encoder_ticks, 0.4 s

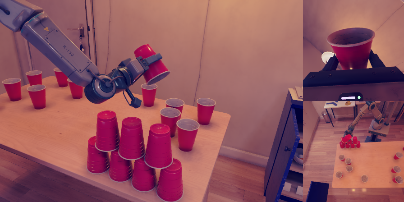R joints 35 33 -7 105 -50 -71 -10, 665 -287 390, 98 14 13, -2 72 -69, 73. Torso joints 485. Base. Camera 133 -866 620, 62 66 -43, 74 -67 3
2441,2420,1973,3242,1474,1236,1938,73,485,0,0,2048

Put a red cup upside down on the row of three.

2589,2452,1995,3229,1347,1127,2383,71,485,0,0,2048
